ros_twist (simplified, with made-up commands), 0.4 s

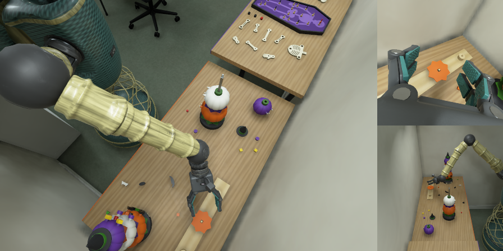R 754 -656 166, 26 -77 -58, -95 -32 0, 87. Base. Camera 694 -649 947, -7 38 -92, 99 15 -1

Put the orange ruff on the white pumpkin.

twist: {linear: {x: -0.013, y: -0.081, z: -0.137}, angular: {x: -0.01, y: 0.00, z: 0.04}}
gripper: {position: 0.087}
cmd_vel: {linear: {x: 0.000, y: 0.000}, angular: {z: 0.000}}
